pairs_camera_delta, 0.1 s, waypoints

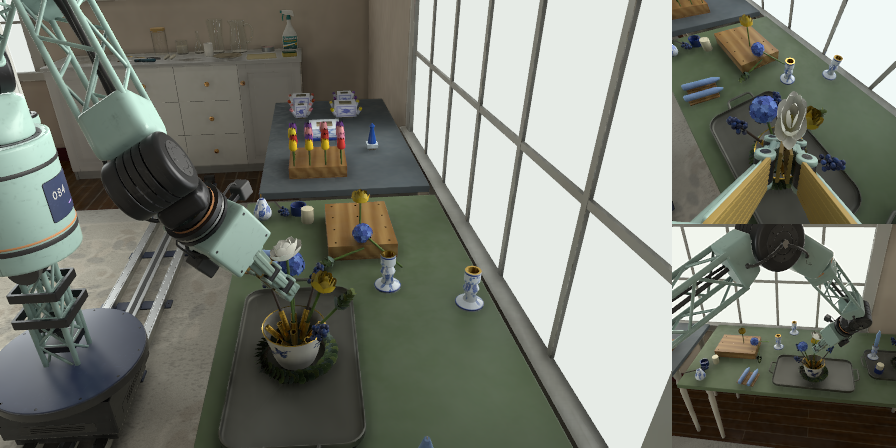R -89 111 873, 41 50 76, 75 29 -60, 1. Base. Camera 689, -3 -88 -48

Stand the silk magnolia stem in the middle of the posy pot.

position x=+0 y=+7 z=+4 rotation rx=-0.1 ry=-0.7 rz=+0.3 grip=-1 | base forward=+0 left=-1 turn_left=+0.0
